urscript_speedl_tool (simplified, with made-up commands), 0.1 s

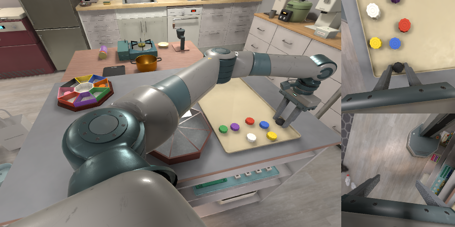R 523 243 -251, 0 100 0, -47 0 88, 128. L 493 518 484, 0 100 -1, -25 1 97, 44. Base. Head 62 44. Camera 537, 0 70 72, 100 0 0

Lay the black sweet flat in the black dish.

right: speedl(in_tool([0.000, 0.000, 0.000, 0.00, 0.00, 0.00]), a=5)
right: rq_move(0)
left: speedl(in_tool([0.000, 0.000, 0.000, -0.04, -0.01, 0.00]), a=5)
left: rq_move(167)
set_base([0.000, 0.000, 0.00])
set_head([0.00, 0.00])
